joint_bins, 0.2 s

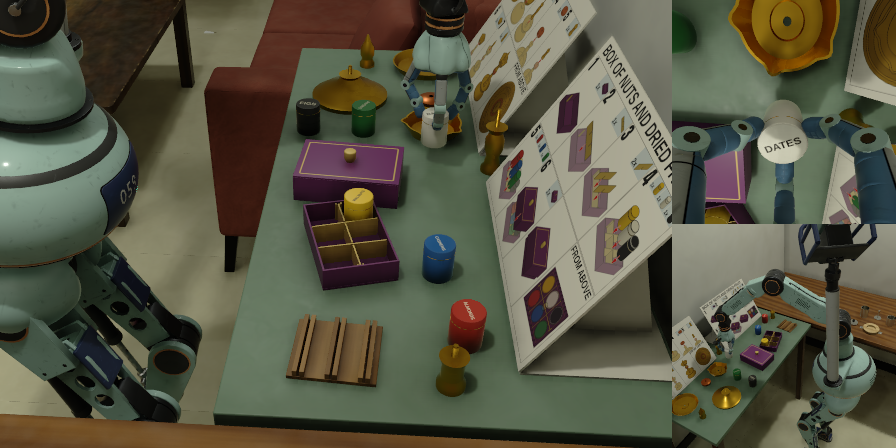R joints -19 46 80 -3 47 51, 550 191 870, 0 0 -100, 87 -50 1, 37, tips 0 -28 145, 23 13 145, -21 13 145. Torso joints 288. Base. Camera 460 -941 1476, -6 80 -60, 100 7 0

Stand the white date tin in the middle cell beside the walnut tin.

132 115 139 129 130 120 40 128 128 128 128 128 128 128 128 128 128 128 128 128
